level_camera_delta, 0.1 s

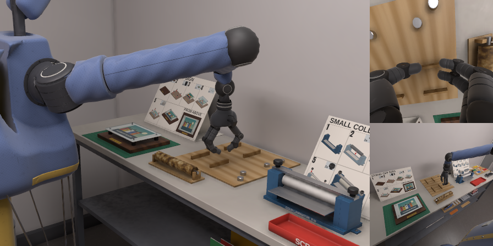R 158 688 1910, 0 100 0, -91 0 -41, 36, tips 0 -33 160, 15 26 160, -15 25 160. Camera 766, 0 29 96, 100 -1 0

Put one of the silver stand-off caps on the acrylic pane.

R548505461500504499495t500505499i500499500m500499500
